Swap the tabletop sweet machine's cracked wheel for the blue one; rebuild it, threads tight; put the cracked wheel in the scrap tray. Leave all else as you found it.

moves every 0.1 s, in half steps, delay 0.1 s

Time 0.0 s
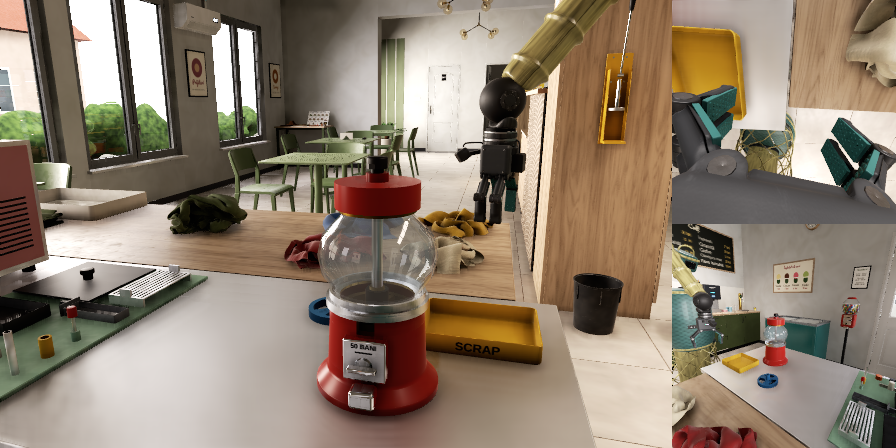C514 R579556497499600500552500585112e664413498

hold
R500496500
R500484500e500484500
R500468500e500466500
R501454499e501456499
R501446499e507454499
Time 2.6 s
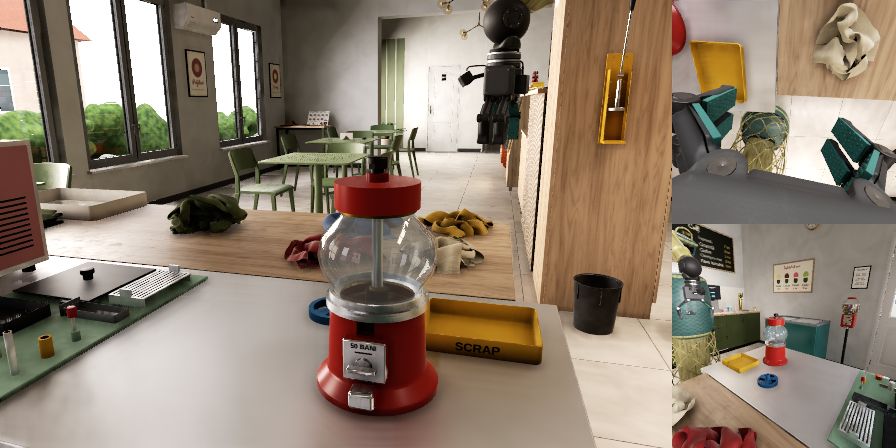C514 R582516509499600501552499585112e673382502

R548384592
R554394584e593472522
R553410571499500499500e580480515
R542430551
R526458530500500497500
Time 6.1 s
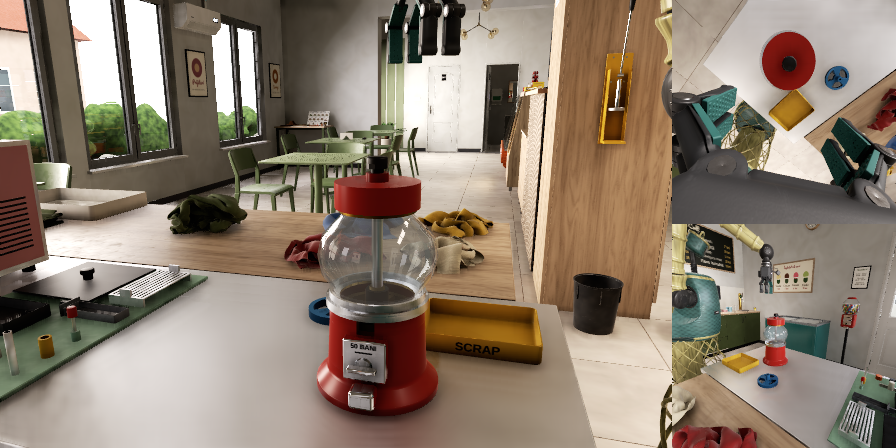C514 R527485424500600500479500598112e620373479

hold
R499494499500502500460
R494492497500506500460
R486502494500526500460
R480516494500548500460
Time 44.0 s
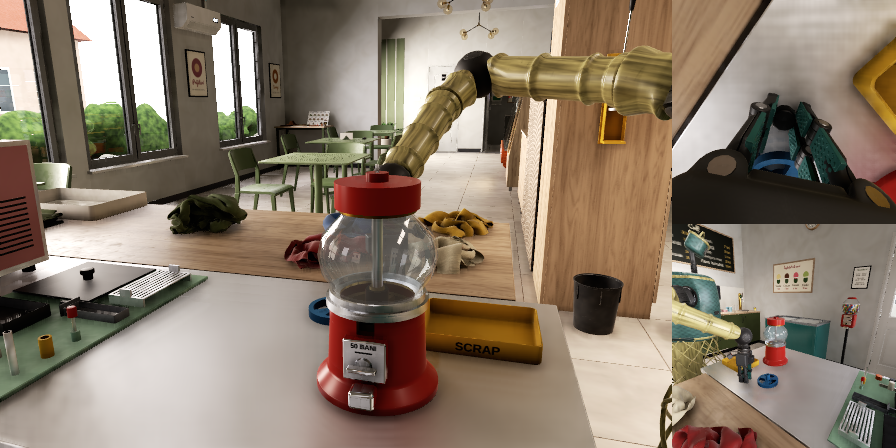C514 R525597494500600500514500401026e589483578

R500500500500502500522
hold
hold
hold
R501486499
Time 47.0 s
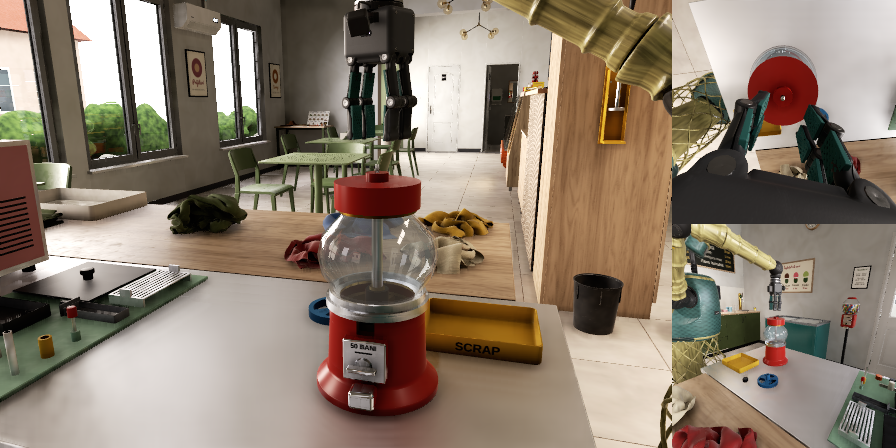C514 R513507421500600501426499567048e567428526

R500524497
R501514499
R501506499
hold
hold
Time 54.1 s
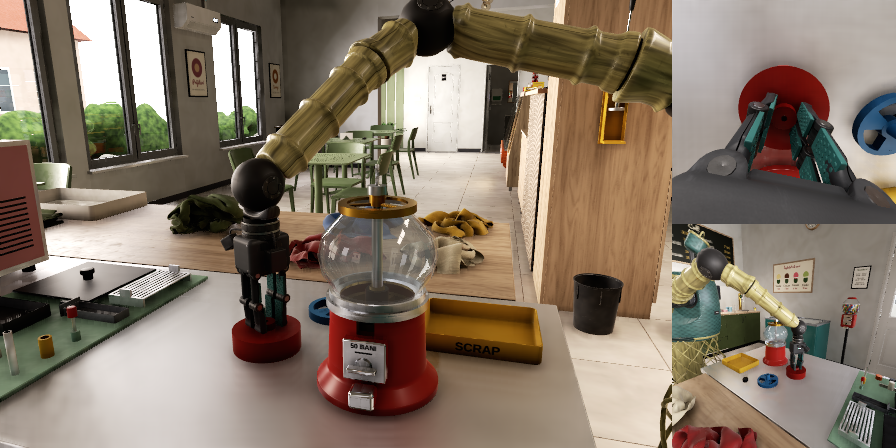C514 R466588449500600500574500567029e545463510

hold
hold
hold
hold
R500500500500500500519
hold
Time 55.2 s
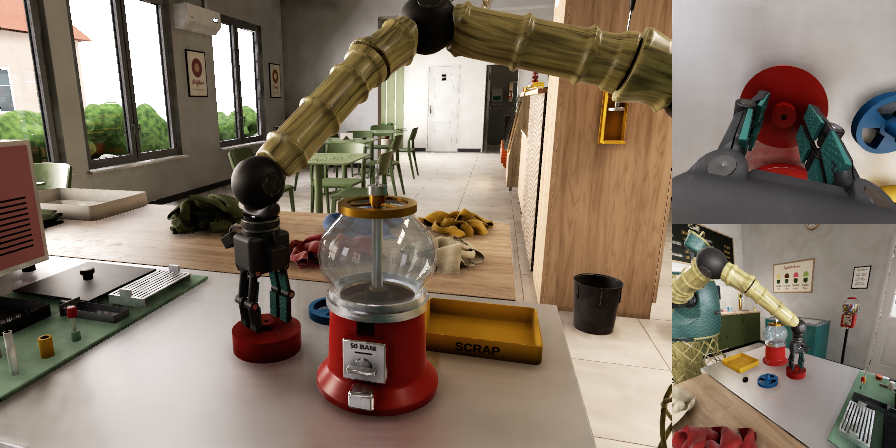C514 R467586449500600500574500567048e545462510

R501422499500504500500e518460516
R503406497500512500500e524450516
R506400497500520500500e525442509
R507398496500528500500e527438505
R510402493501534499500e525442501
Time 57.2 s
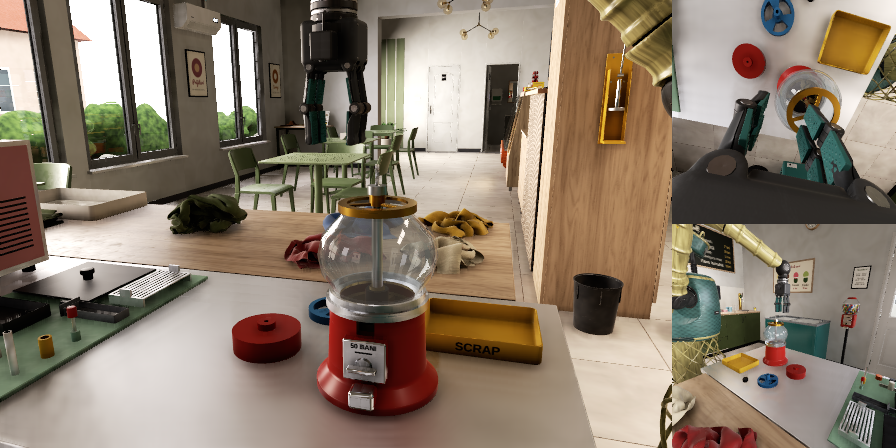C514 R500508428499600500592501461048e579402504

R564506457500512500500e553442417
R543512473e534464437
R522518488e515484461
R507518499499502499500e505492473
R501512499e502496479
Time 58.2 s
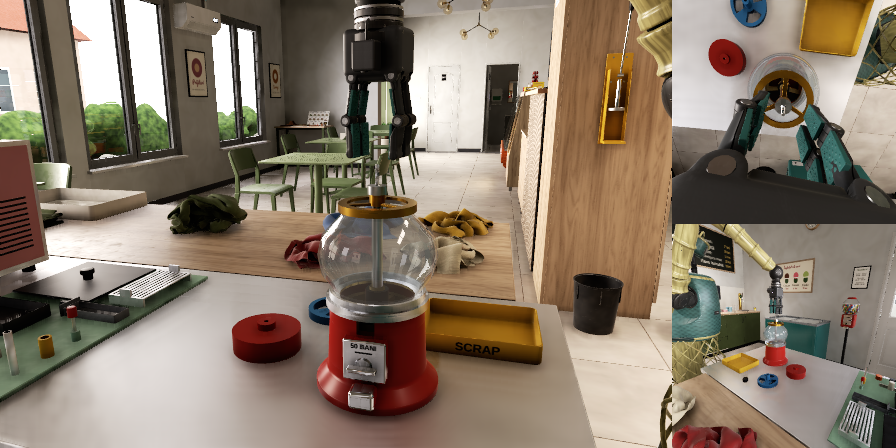C514 R513513420499600500588500453048e591389483

R500498497500512500500e512490469
R500498497500520500500e520484451
R500498500500528500500e524482441
R500500500500526500500e521486447
R499500499500520500500
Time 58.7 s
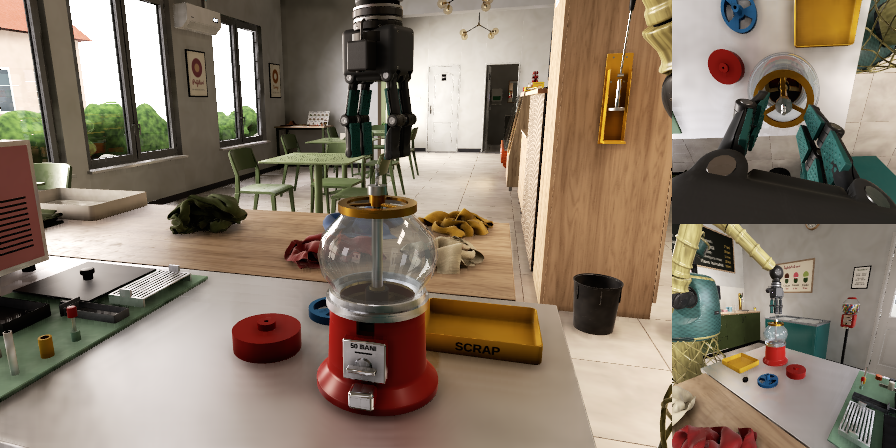C514 R513512419500600500579500438048e595386473

R499498499500514500500e514494465
R500498500501508501500
hold
hold
hold
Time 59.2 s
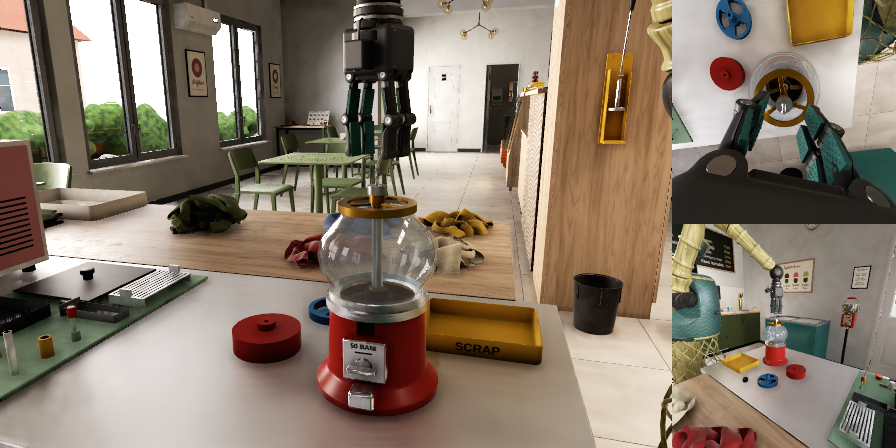C514 R513512419499600500573501432048e599384466

hold
hold
hold
hold
R500508500500506500500e502500479
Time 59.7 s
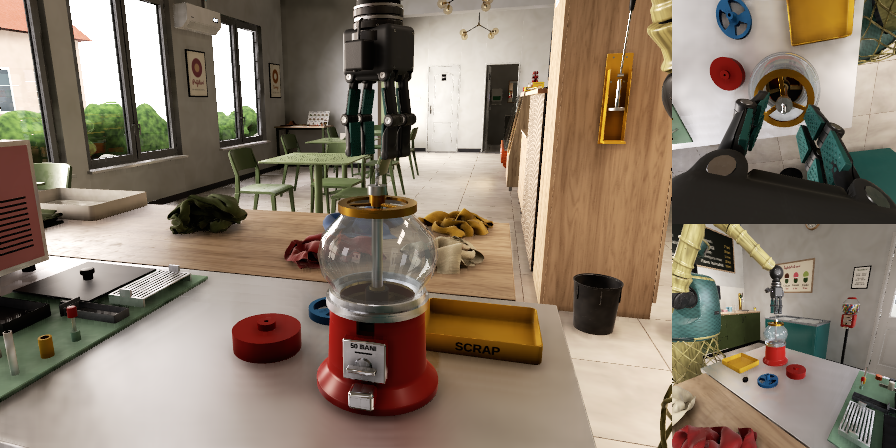C514 R513512419499600500573501432048e598384466

R500516497500512500500e503500462
R502532496500514500500e499506452
R500544497500512500500e495510445
R499544501e495512445
R499532501e499510452
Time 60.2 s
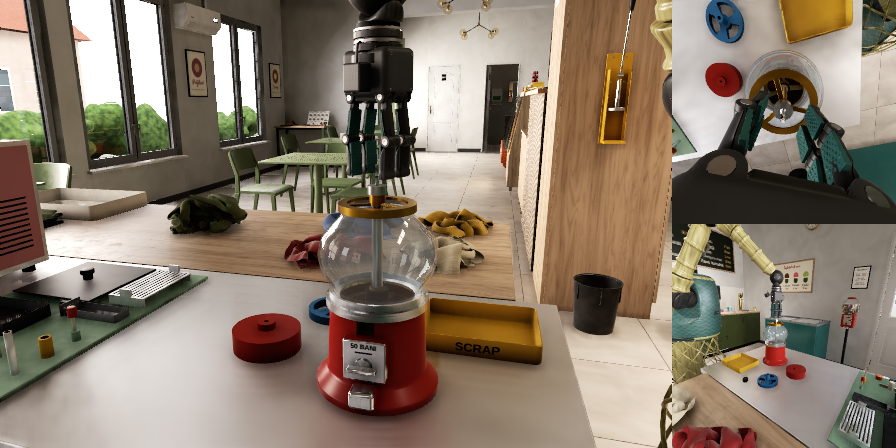C514 R512520419500600500566500425048e598385456

R501522501e501508463
R503512500e502504476
Re502502487
hold
hold
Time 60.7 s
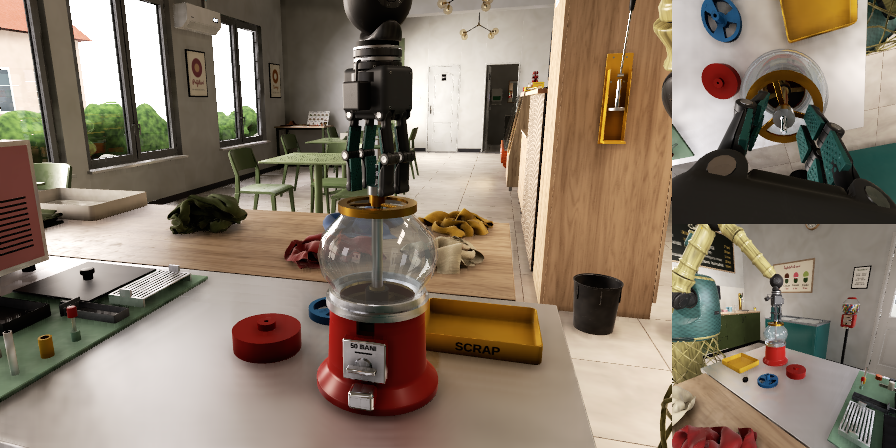C514 R512525419500600500566501425048e598387448

hold
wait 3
R500500500500500500464
hold
hold
hold
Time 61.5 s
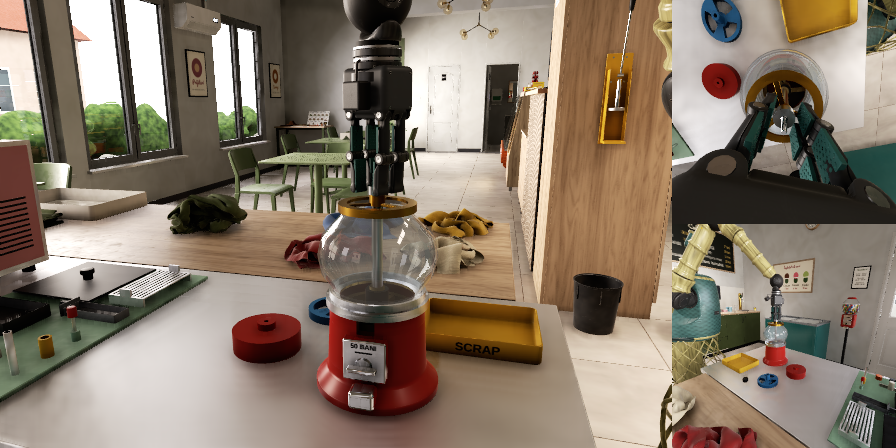C514 R512524419500600500566501425024e598387448

hold
hold
R501500499500476500500
R501500499500430500500
R501500499500398500500e468506585
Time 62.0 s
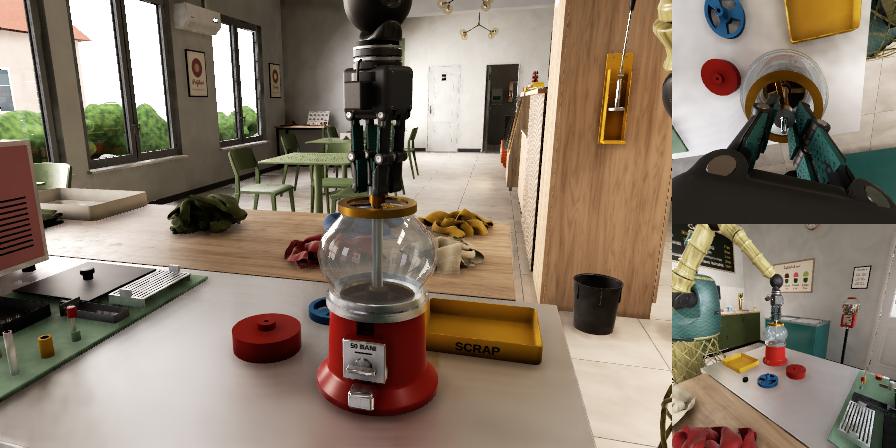C514 R512524419499600501575501434023e598387449

R501500499499388499500
R501500499499388499500e460518601
R500500497499388499500
R500500497497388497500
R500500497499390496500e459536594
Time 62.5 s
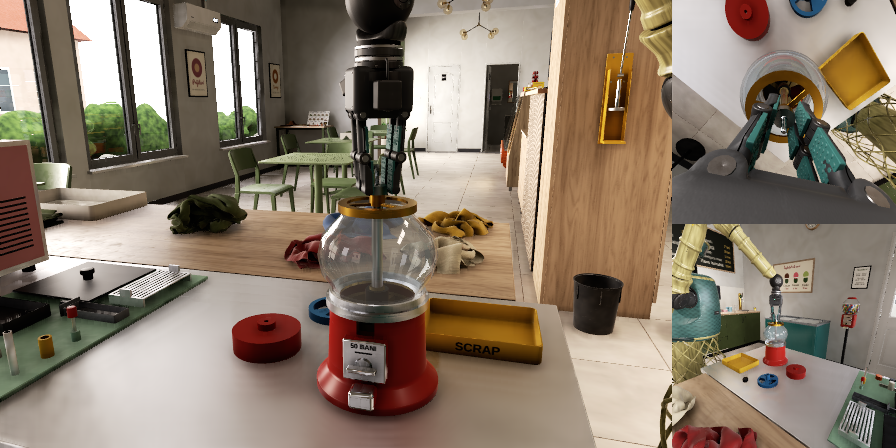C514 R512524419499600501595501532023e589390471

R500500497500390497500
R500500497499388499500e461544587
R500500497499388499500
R500500497499388499500e461552578
R500500497499388499500
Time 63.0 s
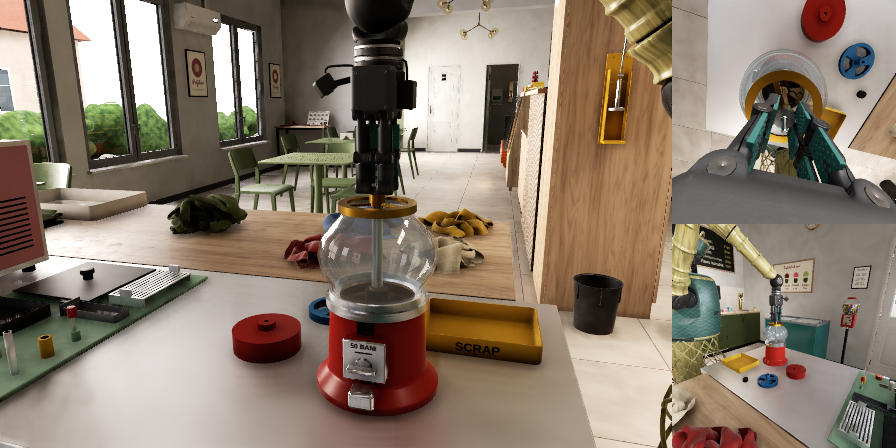C514 R512524419499600501521499598023e580400493

R500500497497390497500e466554566
R500500497499388499500e467556561
R500500497499388499500
R500500497499388499500e472554549
R502500496499388499500
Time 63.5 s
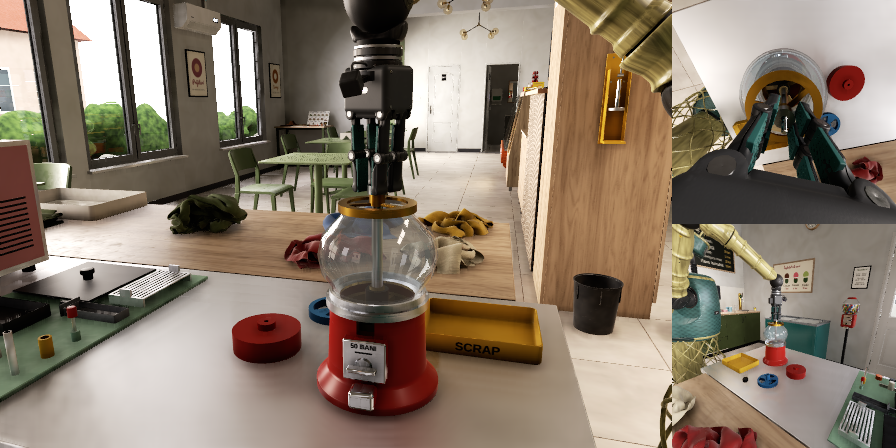C514 R512524419499600501426499567023e571413509

R500500497499390499500e476552539
R500500497499390499500
R500500497499390499500e479550531
R502500496500392497500
R500500497500394497500e481544524
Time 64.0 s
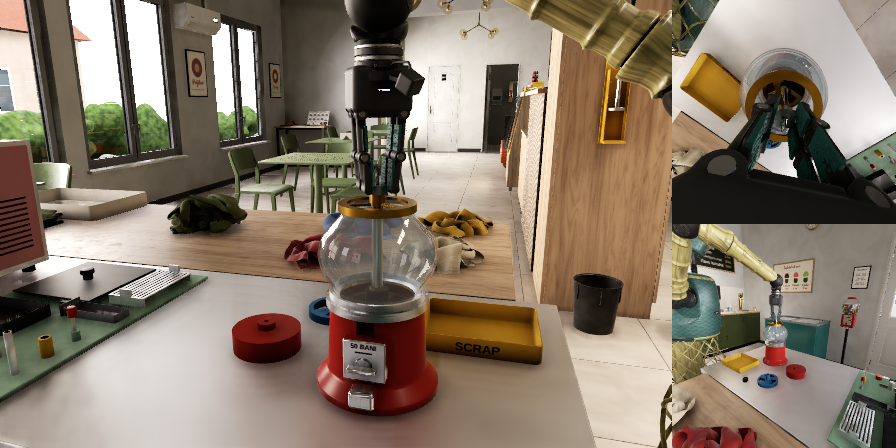C514 R512524419499600501404499471023e565426519

R502500496499394499500
R500500497499394499500e485540519
R500500497499394499500
R502500496499394499500e487538515
R502500496499394499500
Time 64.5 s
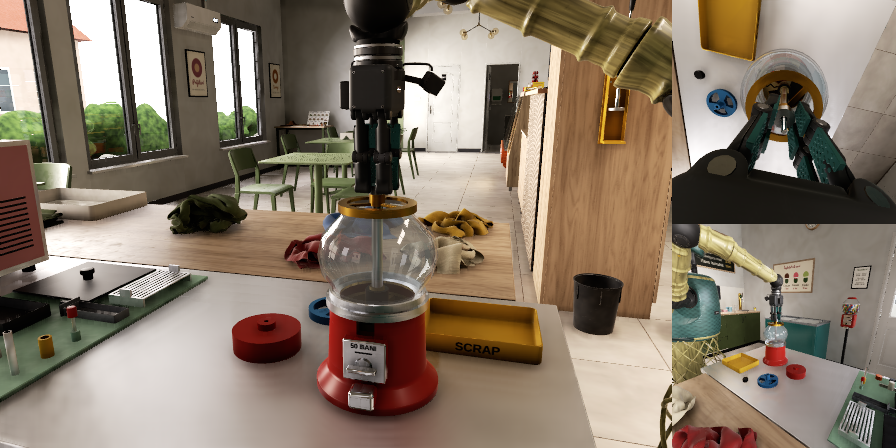C514 R512524419499600500472500404023e562436525

R502500496501394499500e487536512
R502500496500394500500
R502500496499394499500
R502500496499392499500e491530511
R502500496500398497500
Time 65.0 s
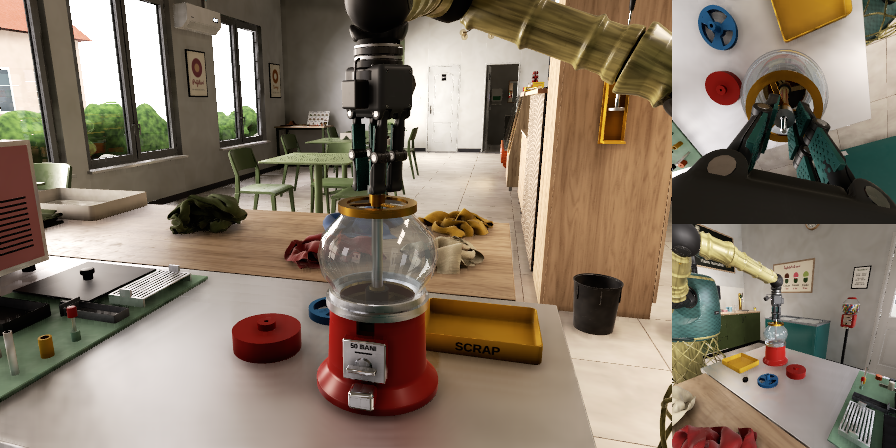C514 R512524419499600500565501424023e559444528

R502500496500434497500
R502500496499476499500
hold
hold
R502500496500500500514
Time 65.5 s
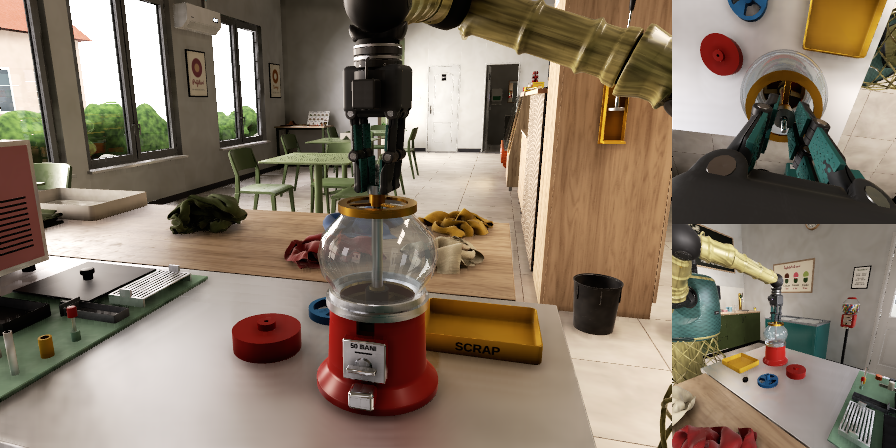C514 R512524419500600501589501455023e558448529

hold
hold
R501500499499508499500e499506501
R500500500500544500500e501498501
R500500500500584500500
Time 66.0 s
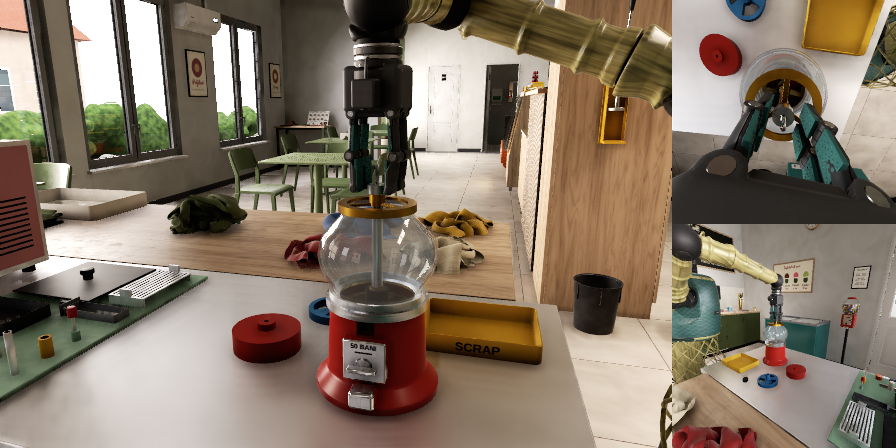C514 R512524419500600500586500450037e557448529

R501498499500602500500e509472492
R501498499501606501500
R501500499501606501500e509472492
R500498500499606501500
R500500500500606500500e510472490
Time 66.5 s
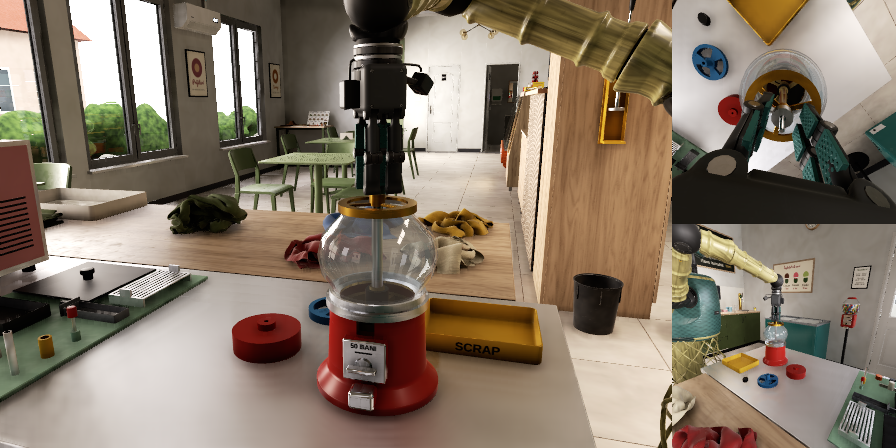C514 R512524419500600501509501400037e559441526

R501498499500606500500
R501500499501606501500e510468485
R501498499501606501500
R500500500500604500500e513464482
R500498500499606501500
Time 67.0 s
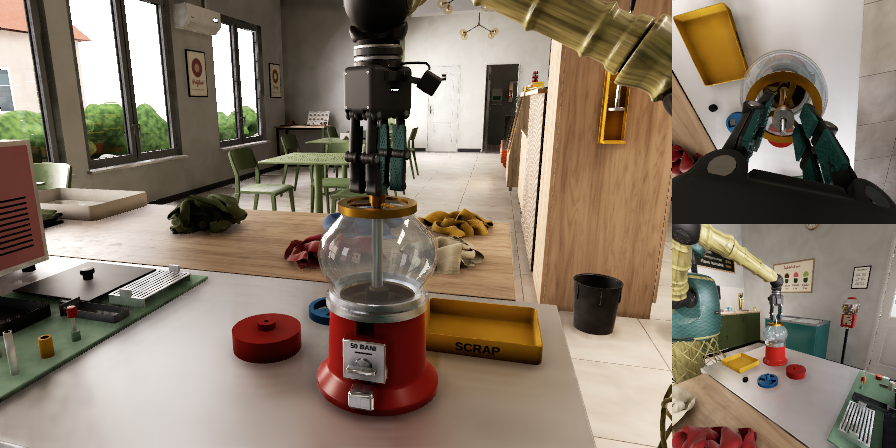C514 R512524419500600500421500438037e562433523

R500498500500606500500e516462479
R501498499500608500500e515462475
R500500497501610501500
R501500499501612501500e521454467
R501498499500612500500
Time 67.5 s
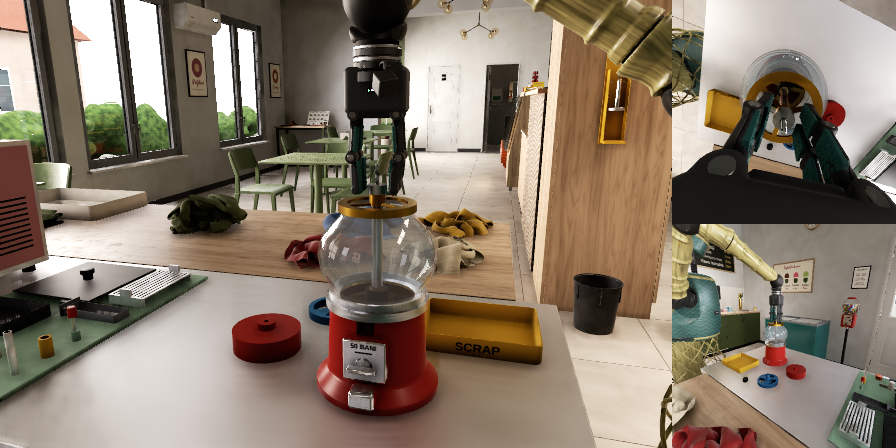C514 R512524419499600500406499534037e567421516

R500498500500610500500e522454462
R500498500500610500500
R501500499500610500500e527452453
R501498499501610501500
R500498500501612501500e530452441
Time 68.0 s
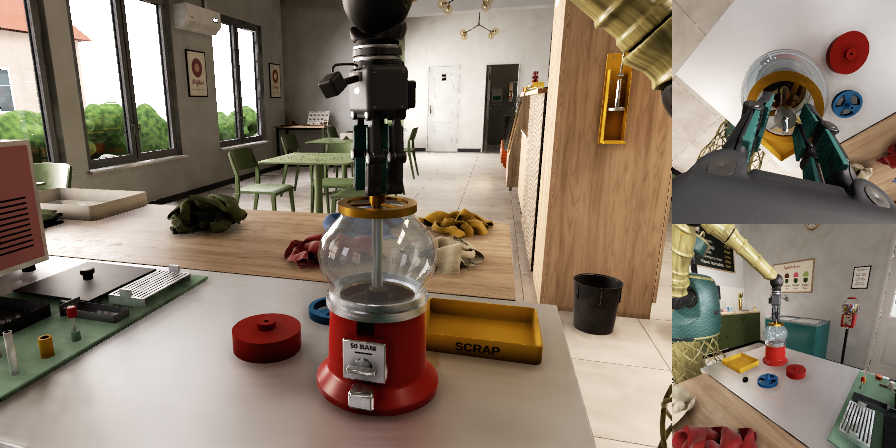C514 R513524419500600500482500598037e574409505

R500498500500612500500
R500500500500612500500e533456433
R500498500501610501500
R501498499501610501500e535460423
R501498499500610500500
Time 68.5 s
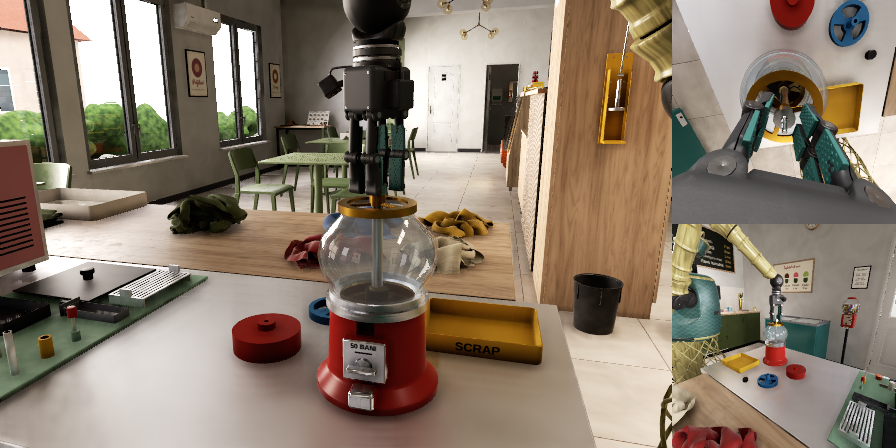C514 R512524419499600500576500565037e583396487

R500500500500610500500
R499500501500610500500e536474413
R501500499501610501500e535480415
R501498499501612501500
R500498500501610501500e535488409
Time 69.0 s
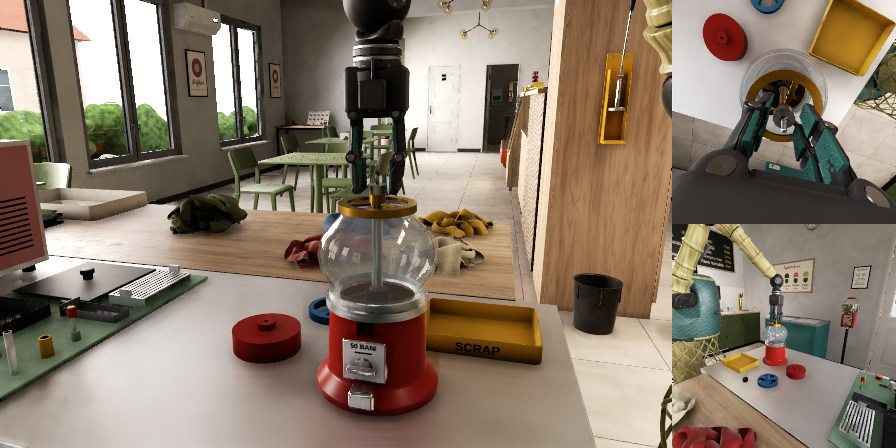C514 R513524419500600500594500467037e592388464

R500500500500588500500
R500500500500546500500
hold
hold
hold
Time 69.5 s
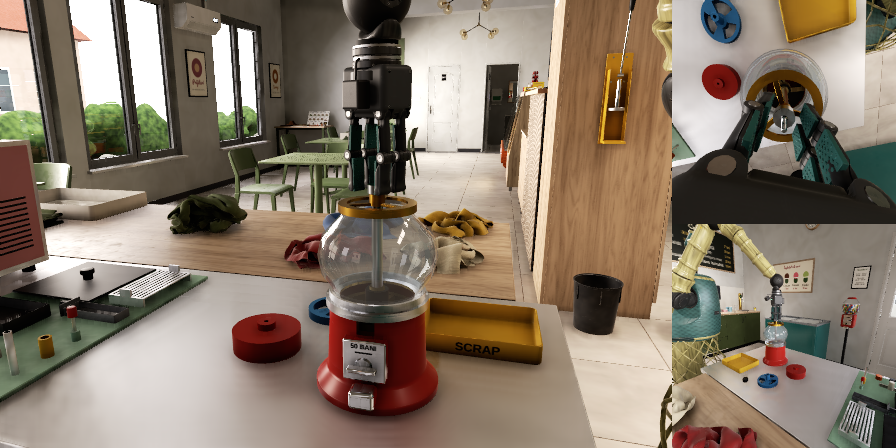C514 R512524419500600500565500424037e598387449

R501500499500498500475
hold
hold
hold
R500500497500480500500
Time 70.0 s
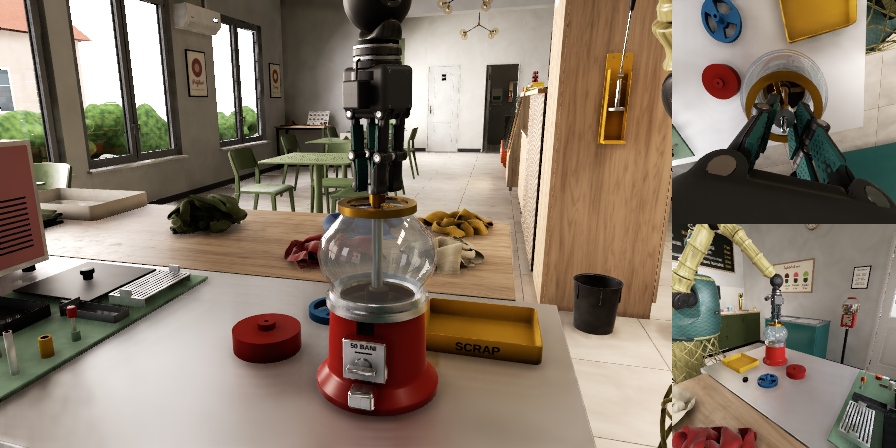C514 R512524419500600500566500425023e598387450

R501500499500436500500
R501500499500402500500e469506584
R501500499499388499500
R501500499499388499500
R500500497499388499500e460526598
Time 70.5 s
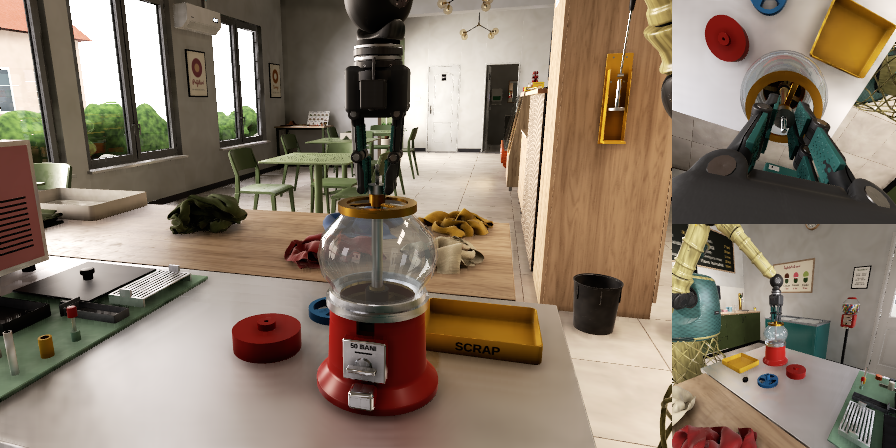C514 R512524419499600501599501488023e592388463

R500500497497390497500
R500500497497390497500
R500498497499388499500e459542591
R500498497499388499500
R500498497499388499500
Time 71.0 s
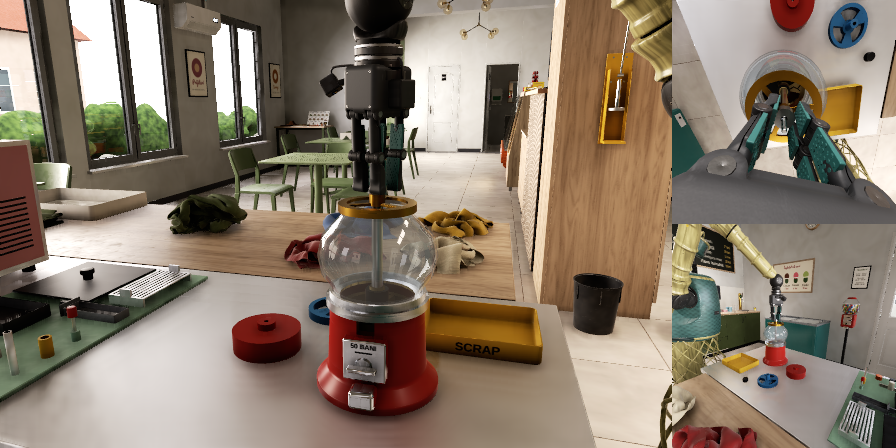C514 R512524419499600501561500580023e583396487

R500498497499388499500e462552574
R500498497499390499500
R500498497500390497500e467556564
R500498497499390499500
R500498497499388499500e470554553
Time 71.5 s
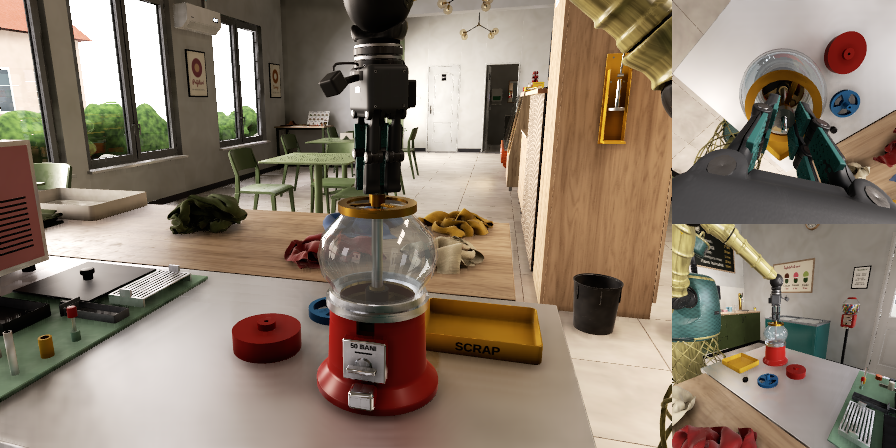C514 R512524419499600501462499592022e574409505

R500498497499388499500
R500498497499390499500e476552542
R502498496499390499500
R500498497499388499500e478550535
R500498497499388499500
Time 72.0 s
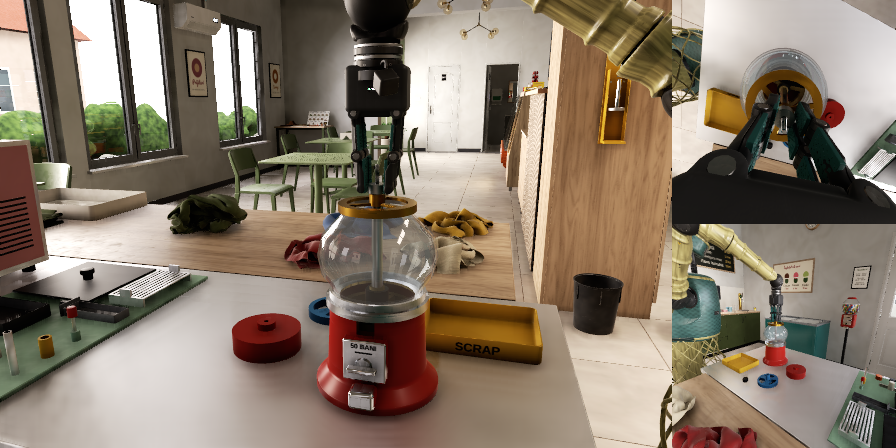C514 R512524419499600501401499514022e567422516

R500498497499392499500e481546526
R500498497500394497500
R500498497500394497500e484542521
R502498496499394499500
R502498496499394499500e487538518
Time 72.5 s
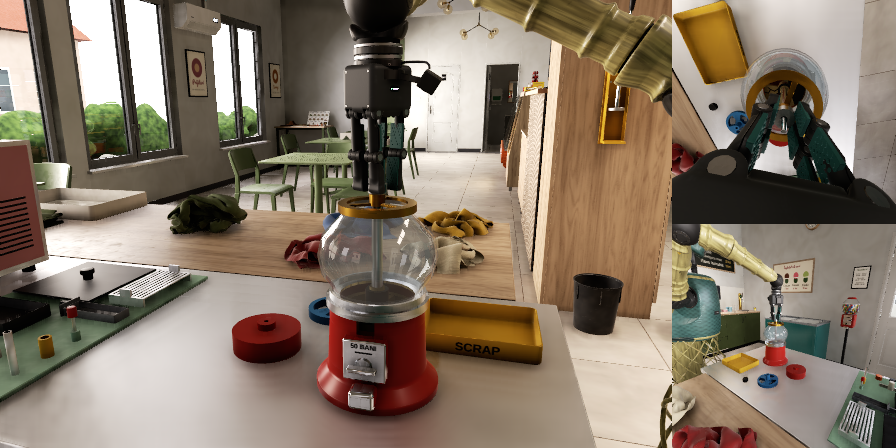C514 R512524419499600501436500424022e563433523

R502498496499394499500
R502498496499394499500e488534514
R502498496500394497500
R502498496500394497500e490532510
R502498496499394499500
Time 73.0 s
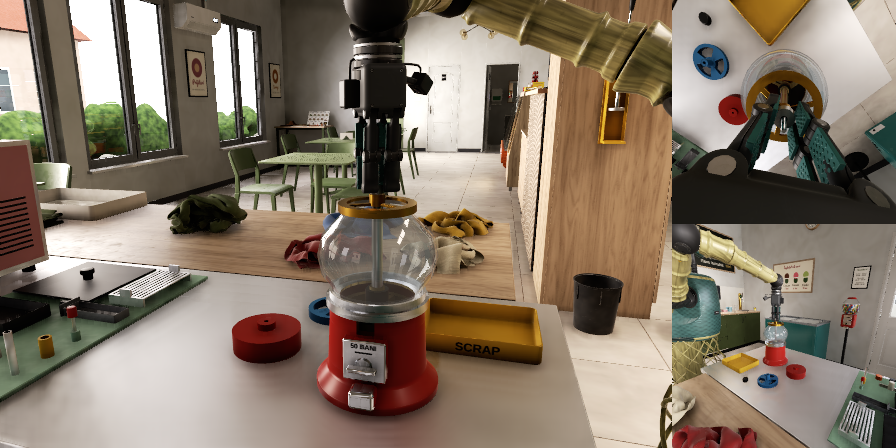C514 R512524419500600501529501404022e559442527

R502498496499394499500e491530511
R502498496500398500500
R502498496500430500500
R502498496499472499500
hold
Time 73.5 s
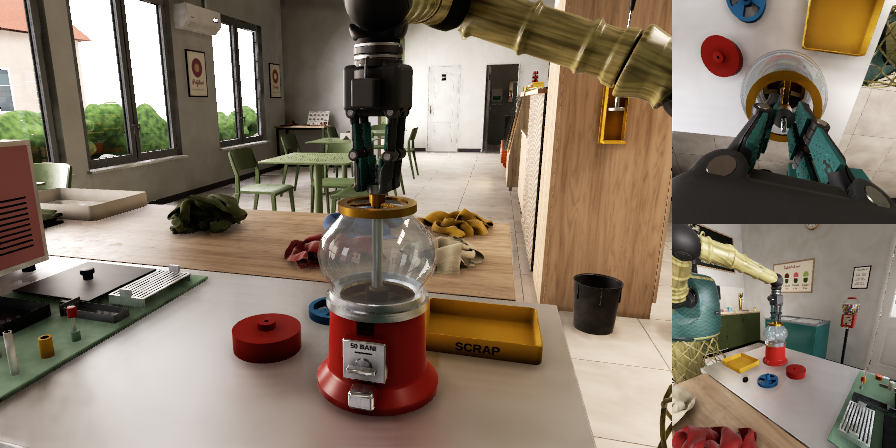C514 R512524419499600501589501455022e558448529

R502498496500500500500
R501500499
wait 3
R500500497500500500514
hold
R502498496500502500500
